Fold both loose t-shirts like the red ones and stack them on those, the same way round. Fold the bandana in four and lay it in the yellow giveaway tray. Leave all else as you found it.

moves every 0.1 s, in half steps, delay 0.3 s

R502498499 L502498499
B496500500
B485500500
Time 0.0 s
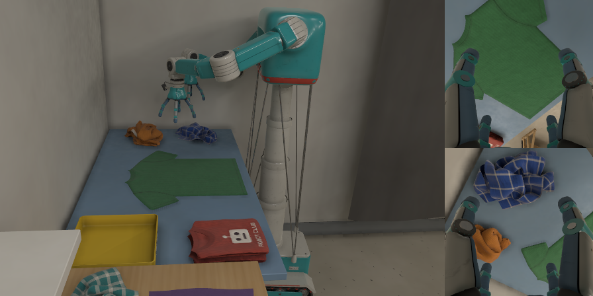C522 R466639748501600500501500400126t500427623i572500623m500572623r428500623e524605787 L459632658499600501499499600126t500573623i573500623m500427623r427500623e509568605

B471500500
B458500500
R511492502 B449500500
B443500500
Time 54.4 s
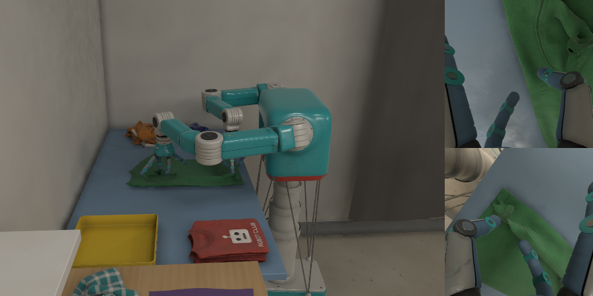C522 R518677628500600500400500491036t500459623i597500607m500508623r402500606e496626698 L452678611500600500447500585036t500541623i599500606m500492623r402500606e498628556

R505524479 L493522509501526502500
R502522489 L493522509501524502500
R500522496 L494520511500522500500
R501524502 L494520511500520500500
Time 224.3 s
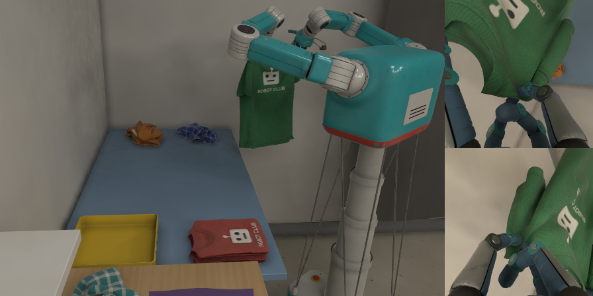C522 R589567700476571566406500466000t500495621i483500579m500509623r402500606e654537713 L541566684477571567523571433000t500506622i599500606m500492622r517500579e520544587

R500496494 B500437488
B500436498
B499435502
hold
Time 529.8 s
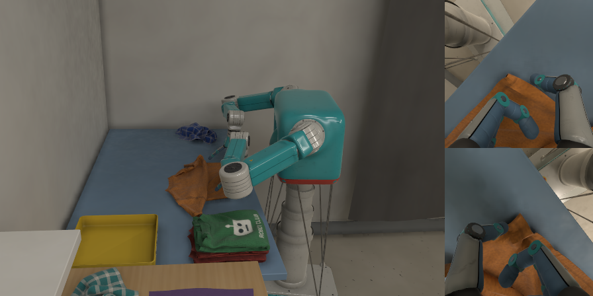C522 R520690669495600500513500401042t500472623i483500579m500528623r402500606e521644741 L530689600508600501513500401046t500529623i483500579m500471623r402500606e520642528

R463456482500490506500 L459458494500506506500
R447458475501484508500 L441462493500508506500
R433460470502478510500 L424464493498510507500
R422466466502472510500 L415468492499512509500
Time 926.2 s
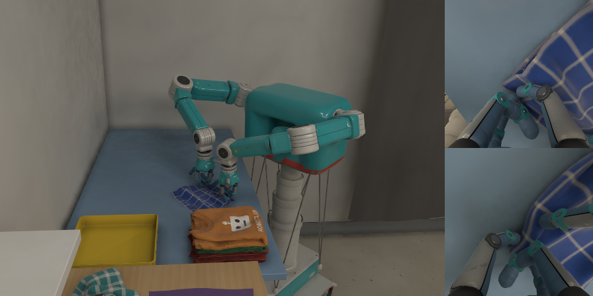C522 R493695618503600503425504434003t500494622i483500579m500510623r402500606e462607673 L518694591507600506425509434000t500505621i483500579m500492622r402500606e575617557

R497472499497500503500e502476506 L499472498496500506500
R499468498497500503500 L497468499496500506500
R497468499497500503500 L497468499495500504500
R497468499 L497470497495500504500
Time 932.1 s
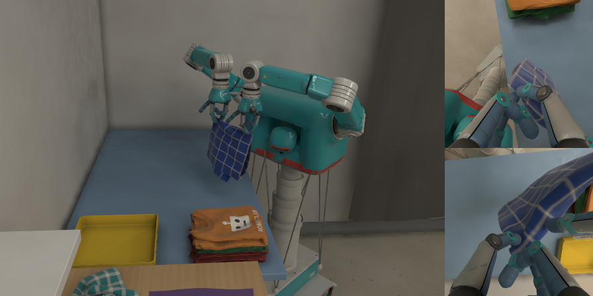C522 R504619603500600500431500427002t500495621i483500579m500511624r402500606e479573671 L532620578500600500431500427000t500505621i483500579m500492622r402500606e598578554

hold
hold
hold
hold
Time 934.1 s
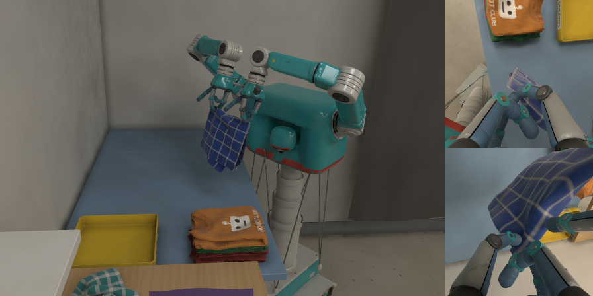C522 R501606600477594476435467431002t500496621i483500579m500511624r402500606e483564678 L528606574477594476435467432000t500505621i483500579m500492622r402500606e604570557

hold
hold
hold
hold
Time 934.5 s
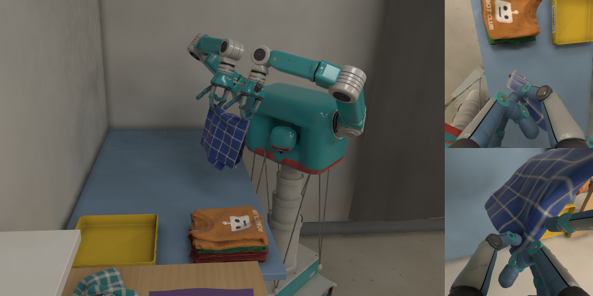C522 R501606600477594475436466432002t500496621i483500579m500511624r402500606e483564679 L528606574476594475435466432000t500505621i483500579m500492622r402500606e604569557

B499500505
B497500513
B495500524
R505496502 L505496502 B492501534
Le504494505 B490502543
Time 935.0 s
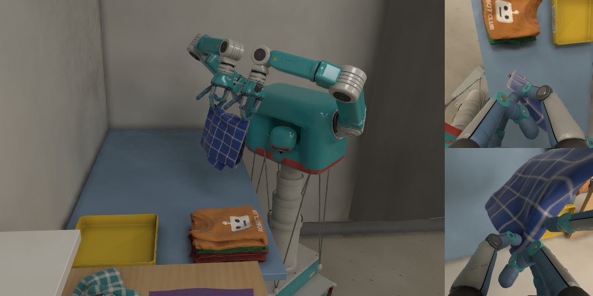C522 R501606599477594475436466431002t500496621i483500579m500511624r402500606e483564678 L528606574477594475436466431000t500505621i483500579m500492622r402500606e605569557

B489503552
L502496499 B487504561
R501498497 B485505570
L503498501 B484506581
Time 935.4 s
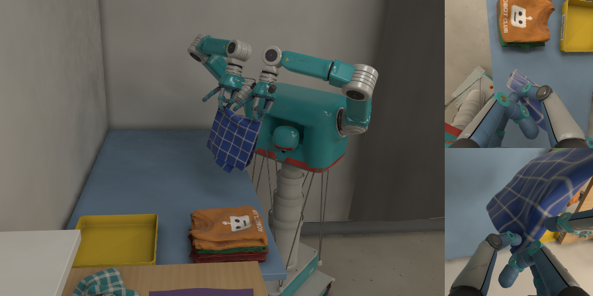C522 R512606594480594472444466424002t500496621i483500579m500511624r402500606e484564670 L542606572480594472444466424000t500505621i483500579m500492622r402500606e620568565

B484508589
B482510597
R502498499 L502498499 B481511602
B480513606
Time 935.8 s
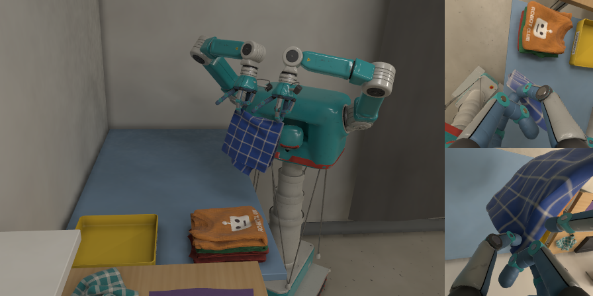C522 R528606587485594469458466416002t500496621i483500579m500511624r402500606e488564657 L562606571485594469458466416000t500505621i483500579m500492622r402500606e640569577

B480515608
L502498499500498500500 B481518608
B481520605
B481522602
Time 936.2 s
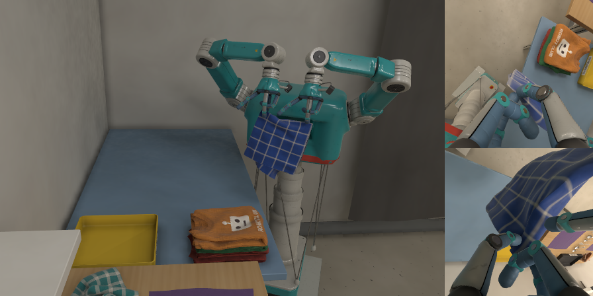C522 R551606582492594467478466409002t500496621i483500579m500511624r402500606e496564641 L587606573492594467478466409000t500505621i483500579m500492622r402500606e662569597

B482525596
B483528589
B484530584
B486532577
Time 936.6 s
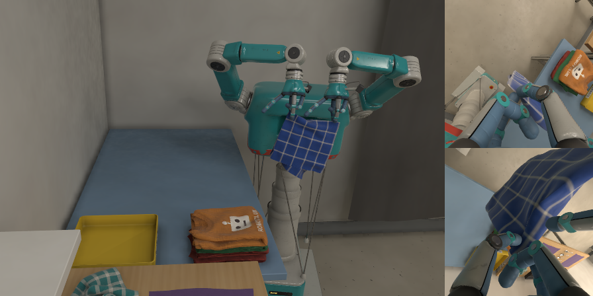C522 R570606581499594466496466406002t500496621i483500579m500511624r402500606e504564630 L608606579499594466497466406000t500505621i483500579m500492622r402500606e675568614

B488534566
L499498498 B489536551
B491537540
L495496504 B494538536
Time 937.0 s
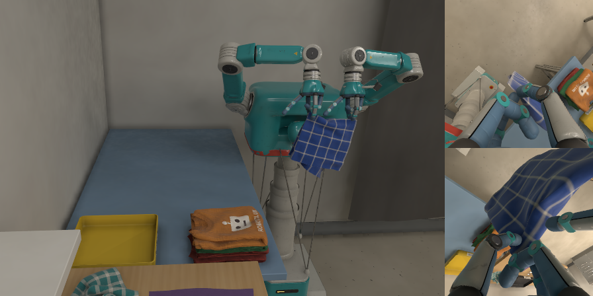C522 R589606582505594466513466407002t500496621i483500579m500511624r402500606e516564617 L626606587505594466514466407000t500505621i483500579m500492622r402500606e686568637

R501496504 B501539523
L501500497500502500500 B510540511
R500500496500500500500 B522540490
L496500495 B534539478
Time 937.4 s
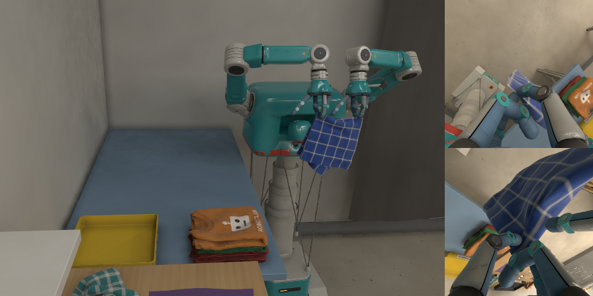C522 R597605584508594466521465409002t500496621i483500579m500511624r402500606e522564611 L634605592508594466522465409000t500505621i483500579m500492622r402500606e690568647

B544538477
L501498497 B551538477
B560536476
B566535476
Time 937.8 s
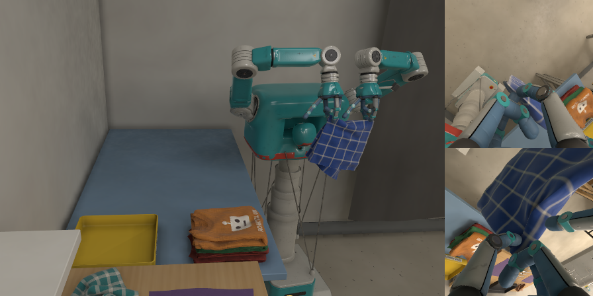C522 R602605573509594466523465409002t500496621i483500579m500511624r402500606e526564602 L638606583509594466523465409000t500505621i483500579m500492622r402500606e693569641

B570534476
R500498500 B571533475
B571532475
L498498501 B568530475
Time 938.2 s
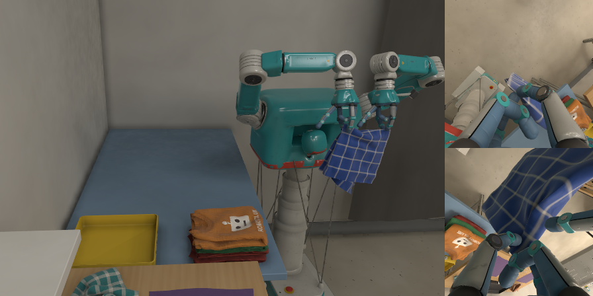C522 R609606546509594467523465409002t500496621i483500579m500511624r402500606e533564572 L646606555508594467523466409000t500505621i483500579m500492622r402500606e700569611

B565529475
B559528474
R499498503 B550528474
B541527474
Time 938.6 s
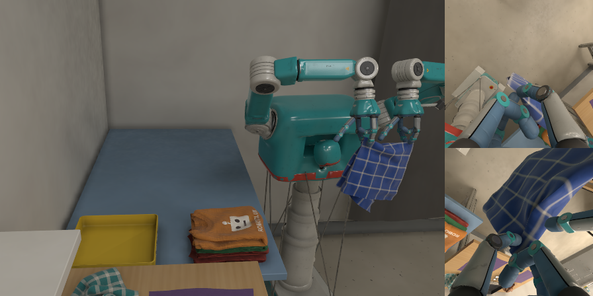C522 R615606522509594467523465409002t500496621i483500579m500511624r402500606e538564552 L652606531508594467523466409000t500505621i483500579m500492622r402500606e706569591

B531527474
B520526474
hold
hold
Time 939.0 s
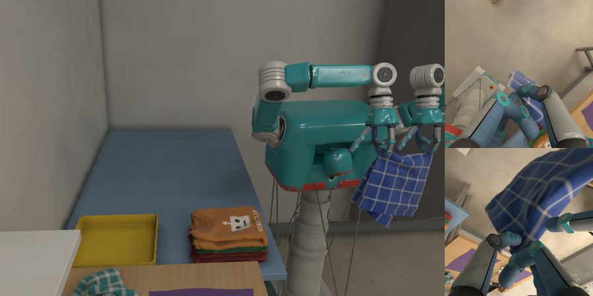C522 R620606502509594467523466409002t500496621i483500579m500511624r402500606e544564529 L656606511508594467523466409000t500505621i483500579m500492622r402500606e711568568

hold
hold
hold
hold
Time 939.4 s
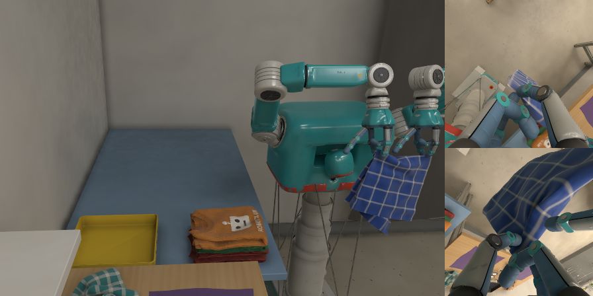C522 R615605501508594466519465408002t500496621i483500579m500511624r402500606e541564532 L652605509507594466519465408000t500505621i483500579m500492622r402500606e710568562

hold
hold
hold
hold
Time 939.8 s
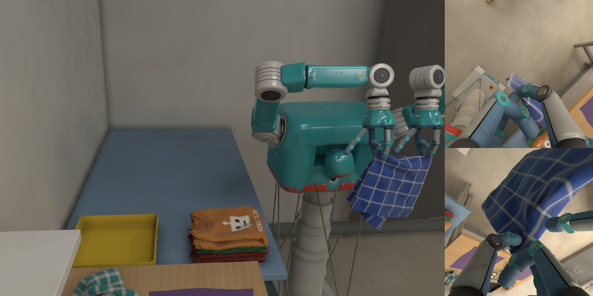C522 R616606501507594466519465408002t500496621i483500579m500511624r402500606e541564531 L652606508507594466519466408000t500505621i483500579m500492622r402500606e710569562

B500500500
hold
hold
R498498501 L498498501
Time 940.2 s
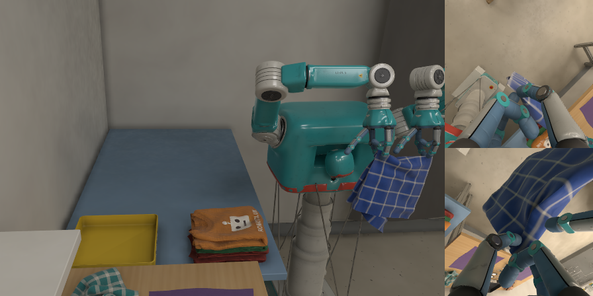C522 R616606501507594466519465408002t500496621i483500579m500511624r402500606e541564531 L653606508507594466519466408000t500505621i483500579m500492622r402500606e710569562

R497498499
L498498501
hold
hold
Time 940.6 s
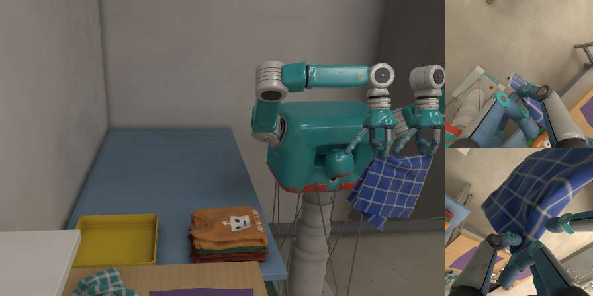C522 R616606501508594466519465408002t500496621i483500579m500511624r402500606e541564531 L653606508507594466519466408000t500505621i483500579m500492622r402500606e710569562

hold
L499496503
hold
hold
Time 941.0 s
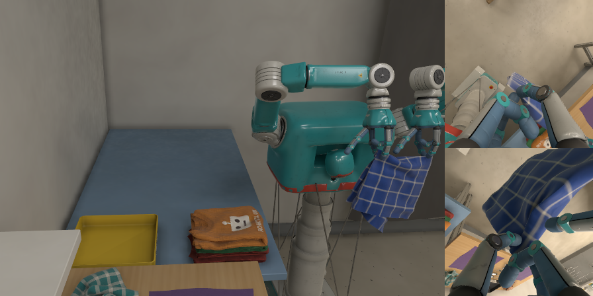C522 R616606501507594466519465408002t500496621i483500579m500511624r402500606e541564531 L652606508507594466519466408000t500505621i483500579m500492622r402500606e710569562

L501498502
hold
R501498502
L501496504
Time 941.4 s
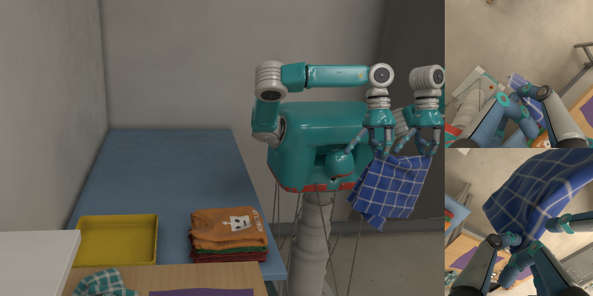C522 R616606501507594466519465408002t500496621i483500579m500511624r402500606e541564531 L652606508507594466519466408000t500505621i483500579m500492622r402500606e710569562

hold
hold
hold
hold
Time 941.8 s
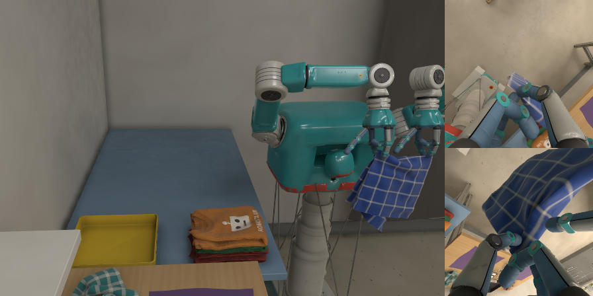C522 R616606501507594466519465408002t500496621i483500579m500511624r402500606e541564531 L653606508507594466519466408000t500505621i483500579m500492622r402500606e710569562

hold
hold
hold
hold
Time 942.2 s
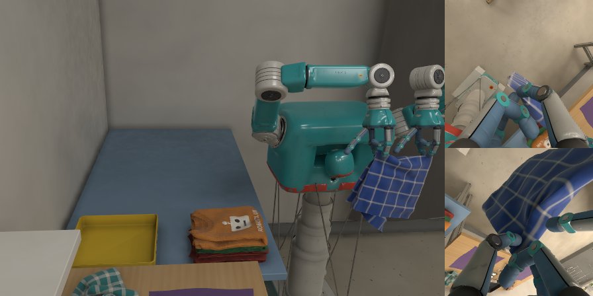C522 R616606501507594466519465408002t500496621i483500579m500511624r402500606e541564531 L653606508507594466519466408000t500505621i483500579m500492622r402500606e710569562

hold
B501500498
B502500493
B503500485
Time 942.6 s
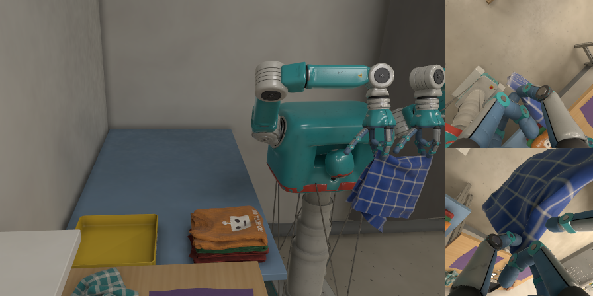C522 R616606501507594466519465408002t500496621i483500579m500511624r402500606e541564531 L653606508507594466519466408000t500505621i483500579m500492622r402500606e710569562

B505500478
L497496503 B507499472
B509498465
B511497459
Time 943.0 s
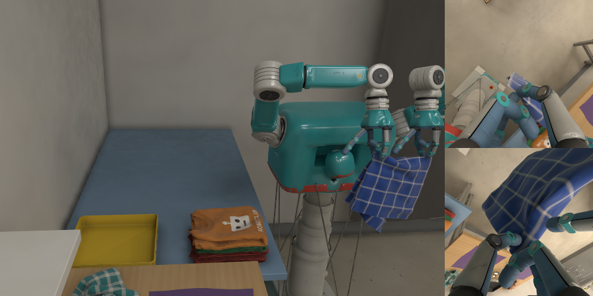C522 R613606500506594466516465408002t500496621i483500579m500511624r402500606e540564532 L650606506506594466516466408000t500505621i483500579m500492622r402500606e710569559

B512495455
R498498501 B514494451
L498498501 B515492450
B516490450
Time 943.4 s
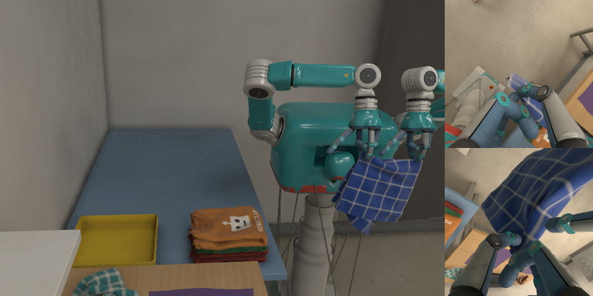C522 R600606496502594465504465406002t500496621i483500579m500511624r402500606e531564538 L637606497501594466504466406000t500505621i483500579m500492622r402500606e703569541

B518488450
R500496500 B519486449
B520484447
L498498501 B521481445
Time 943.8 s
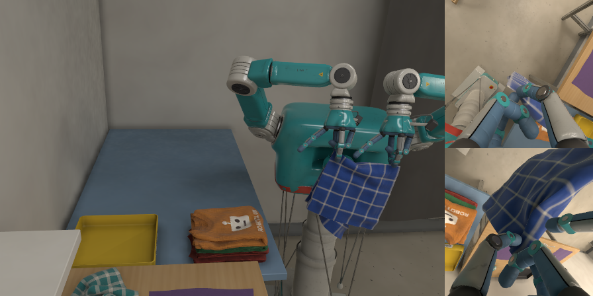C522 R579606494495594466485465408002t500496621i483500579m500511624r402500606e520564549 L616606488494594466485466407000t500505621i483500579m500492622r402500606e689569516

B523479443
B525477441
B526475439
R498498501 B527473437
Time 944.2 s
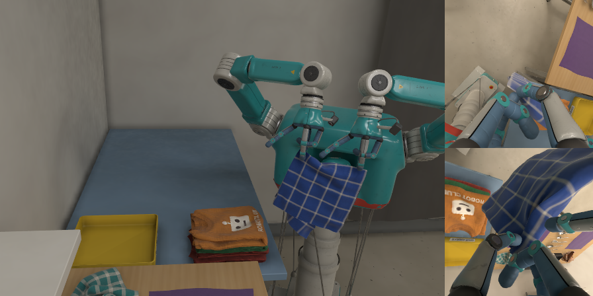C522 R556605496487594468464465413002t500496621i483500579m500511624r402500606e511564562 L590606481487594468464466413000t500505621i483500579m500492622r402500606e668569493

B527471438
B526468438
B525466439
B525464440
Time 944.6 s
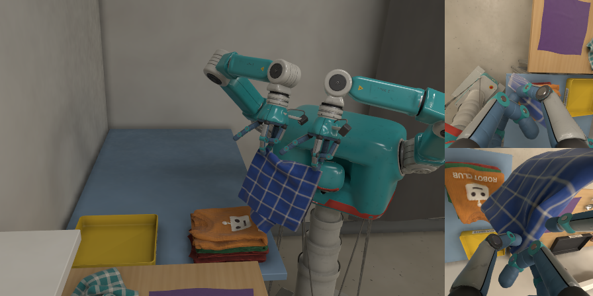C522 R534605501480594471446465423002t500496621i483500579m500511624r402500606e505564574 L564606479480594472446466423000t500505621i483500579m500492622r402500606e647569477

B525461442
B524459444
B522457447
B521454452
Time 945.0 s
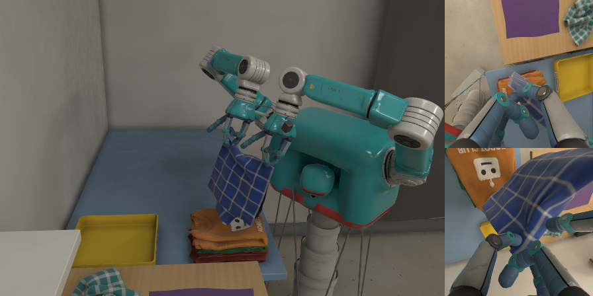C522 R511606512474594477429465439002t500496621i483500579m500511624r402500606e501564590 L535606484474594478429466439000t500505621i483500579m500492622r402500606e614569461

B520452455
B518450458
B516448462
B514446469
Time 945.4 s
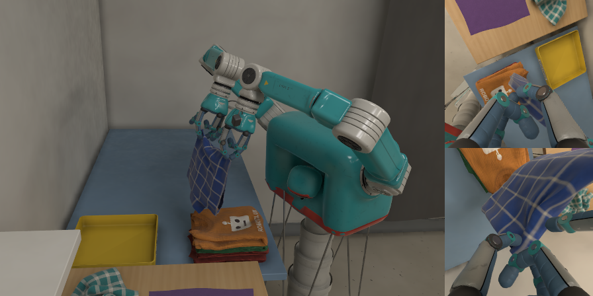C522 R490605527469594484416465457002t500496621i483500579m500511624r402500606e500564608 L507606494469594484416466457000t500505621i483500579m500492622r402500606e574569452

B512444475
R500498500 B511442480
L501498502 B509441486
B506439491
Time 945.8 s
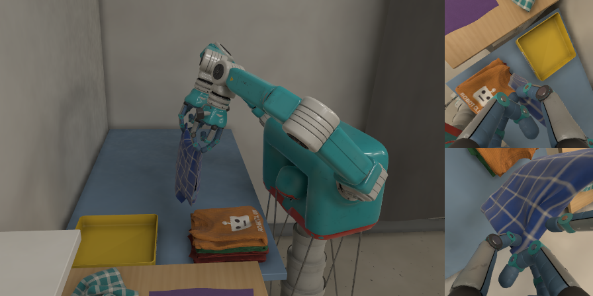C522 R479606540467594489411465472002t500496621i483500579m500511624r402500606e501564618 L490606505467594490410466472000t500505621i483500579m500492622r402500606e549569453

B503438498
B502437505
B500436512
hold
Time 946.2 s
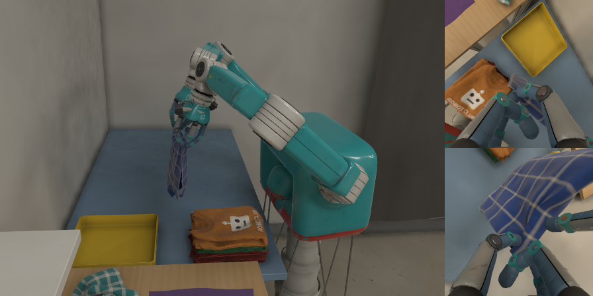C522 R472606548466594492408465480001t500496621i483500579m500511624r402500606e502564623 L480606512467594493408466480000t500505621i483500579m500492622r402500606e534569455

R504498499 L504496499
hold
R501496502
hold
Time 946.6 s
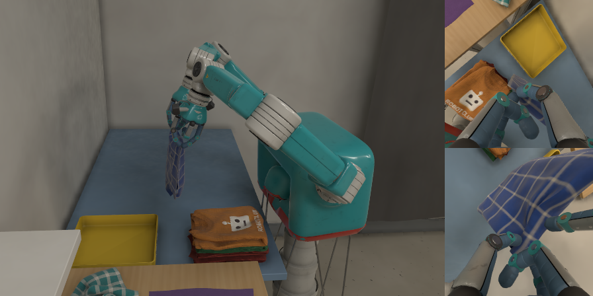C522 R472606542467594490410465475001t500496621i483500579m500511624r402500606e498564619 L482606506467594491409466475000t500505621i483500579m500492622r402500606e539569452

hold
hold
hold
hold
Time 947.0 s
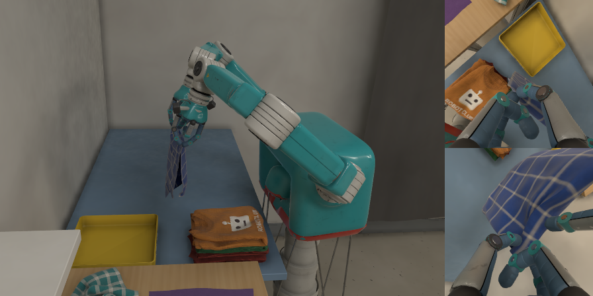C522 R471606548466594492408465480001t500496621i483500579m500511624r402500606e501564623 L479606512466594493408466481000t500505621i483500579m500492622r402500606e533569454

hold
B500500499
hold
R496500495 L499498496
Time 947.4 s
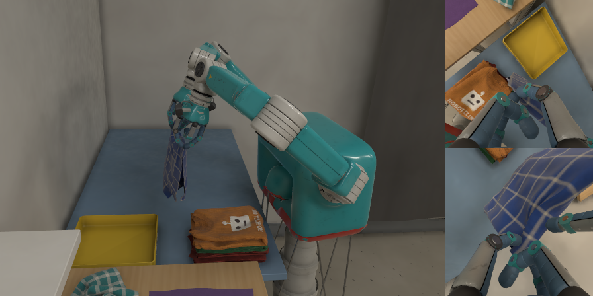C522 R472606544466594491409465477001t500496621i483500579m500511624r402500606e499564621 L481606508467594492409466477000t500505621i483500579m500492622r402500606e537569453

R504498505 L499498503
hold
R503496503
R496500495 L499500496
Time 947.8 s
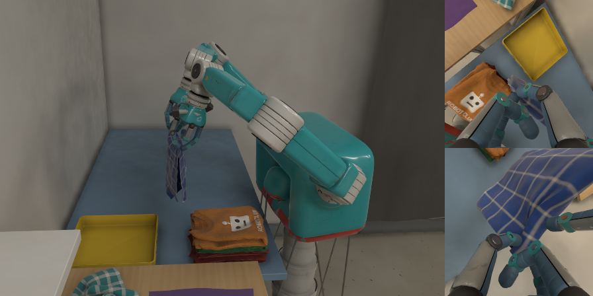C522 R471606544467594491409466477001t500496621i483500579m500511624r402500606e498564620 L480606508467594492409466477000t500505621i483500579m500492622r402500606e536569453

hold
hold
L506496500
R502496499
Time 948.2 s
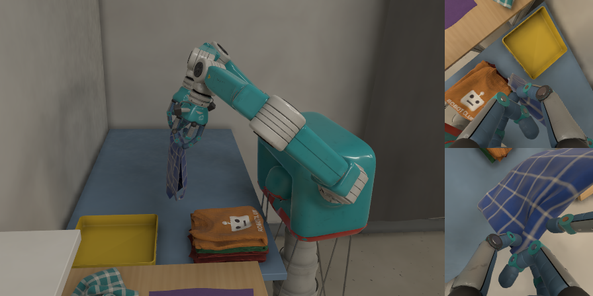C522 R471606544467594491409466477001t500496621i483500579m500511624r402500606e499564621 L480606508467594492409466477000t500505621i483500579m500492622r402500606e537569453

hold
hold
hold
hold
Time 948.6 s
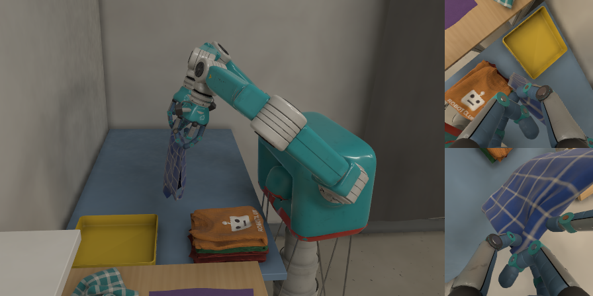C522 R472606544467594491409465477001t500496621i483500579m500511624r402500606e499564621 L481606508467594492409466477000t500505621i483500579m500492622r402500606e537569453

hold
hold
hold
hold
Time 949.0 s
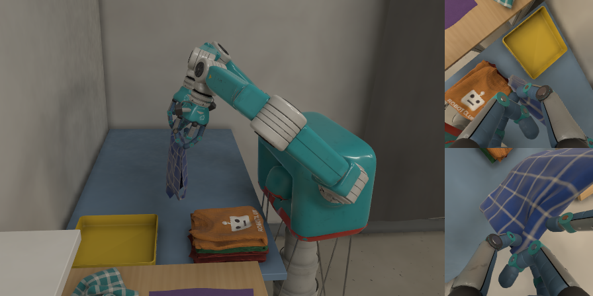C522 R472606544467594491409465477001t500496621i483500579m500511624r402500606e499564621 L481606508467594492409466477000t500505621i483500579m500492622r402500606e537569453

hold
hold
hold
hold
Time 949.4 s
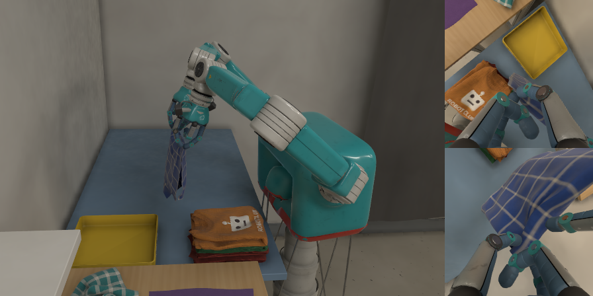C522 R472606544467594491409465477001t500496621i483500579m500511624r402500606e499564621 L481606508467594492409466477000t500505621i483500579m500492622r402500606e537569453

hold
R503506497497500499500 L500504496497500499500
R502514493497502497500 L499514492497502497500
R501520491497504497500 L496520489494504496500
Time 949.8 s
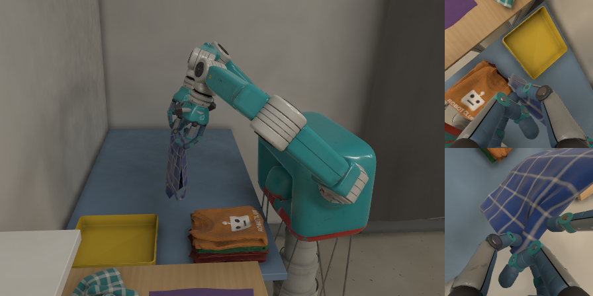C522 R472606544467594491409465477001t500496621i483500579m500511624r402500606e499564621 L481606508467594492409466477000t500505621i483500579m500492622r402500606e537569453

R503522490497504497500 L495520487494504496500
R503524490495502498500 L498522488494504496500
R503526490494502496500 L498526488494504496500
R501528491496504495500 L497528486494504496500
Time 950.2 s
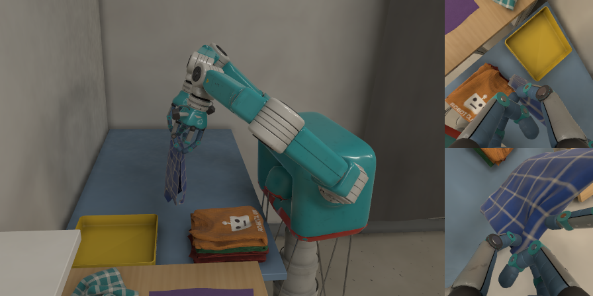C522 R472610542468594489408467480001t500496621i483500579m500511624r402500606e497566620 L480610506469594489408467480000t500505621i483500579m500492622r402500606e536570452

R500530489496504495500 L497530486494504496500
R502534489494504496500 L497532486496502495500
R502536489494502496500 L495534487496502495500e494512496
R502538489496502495500e491512493 L496538489496500495500e492512497
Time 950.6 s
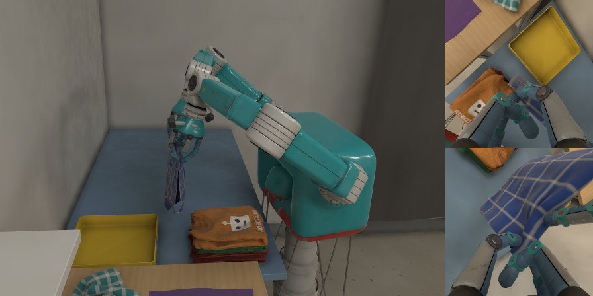C522 R472616541471595487407469483001t500496621i483500579m500511624r402500606e495568620 L479616503471595486406469484000t500505621i483500579m500492622r402500606e534573451

R500538489497502497500 L498542488498500494500e490516495
R501540487497500497500 L499546487498500494500
R499546487498500494500 L499550487498500494500
R499550487498500494500 L498554488498498494500
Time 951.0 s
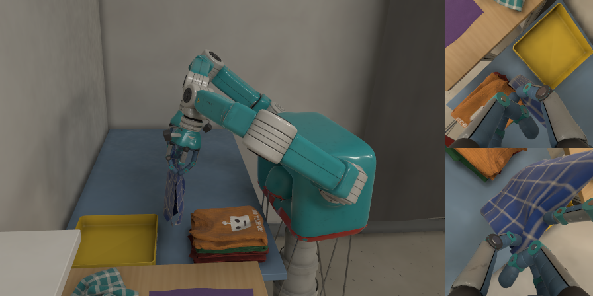C522 R472626537474595484405471486001t500496621i483500579m500511624r402500606e492572618 L478626500476596483405473486000t500505621i483500579m500492622r402500606e532577450

R500554489498500494500 L498554490498498494500
R500556489498498494500 L499550492498500494500
R498554490498498494500 L495540493
R498552490e488524485 L489528494
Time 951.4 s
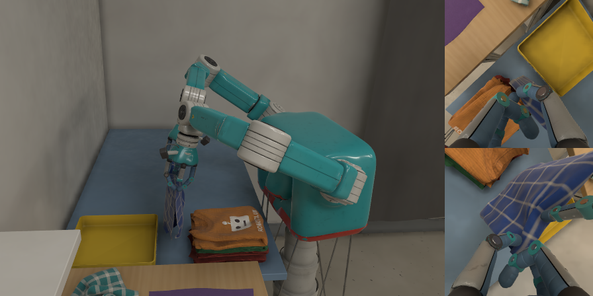C522 R471636535477596483404475486001t500496621i483500579m500511624r402500606e490576616 L477636497479596482404477485000t500505621i483500579m500492622r402500606e530581449

R496546491499500496500e490520487 L483520494
R495536493 L467512493501502502500
R490526495 L454508492501504502500e487512511
R476518494500502500500 L444506489501506504500e485512517
